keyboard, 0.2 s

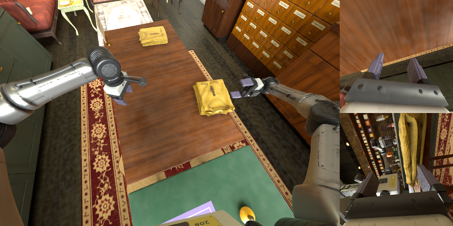R 370 496 386, -99 0 -14, 0 100 0, 94. L -200 419 289, 0 100 0, -22 0 -98, 60. Base. Head -10 64. Camera 569, 0 90 44, 100 0 0

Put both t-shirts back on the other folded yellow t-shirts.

R> f8
